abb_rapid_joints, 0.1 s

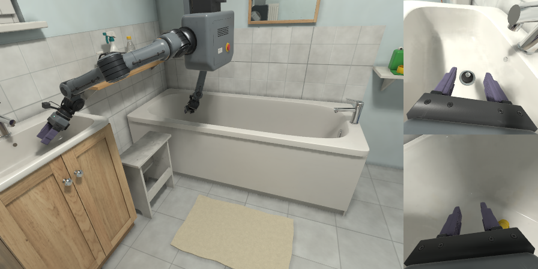R joints 48 34 -129 81 7 -76 -34, 406 -337 507, 63 -49 -60, -61 -79 0, 45. L joints 48 83 -68 84 -46 -54 -29, 441 772 827, 22 79 -57, 96 -27 0, 63. Torso joints 393. Base. Camera -628 1165 1309, 45 -74 -50, -87 -49 -5
T_ROB_R: MoveAbsJ [48.2,34.0,-129.4,80.6,7.4,-76.1,-33.7], vmax, fine, tool0;
T_ROB_R: g_MoveTo 45.0;
T_ROB_L: MoveAbsJ [48.0,83.4,-68.3,83.8,-46.0,-53.8,-29.1], vmax, fine, tool0;
T_ROB_L: g_MoveTo 63.1;
Set_torso [393.2];
Set_base [0.0,0.0,0.0];

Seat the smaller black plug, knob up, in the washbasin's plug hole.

T_ROB_L: MoveAbsJ [49.7,85.5,-65.2,89.4,-55.5,-55.7,-23.3], vmax, fine, tool0;
T_ROB_L: g_MoveTo 75.5;
Set_base [-0.1,-0.1,0.0];
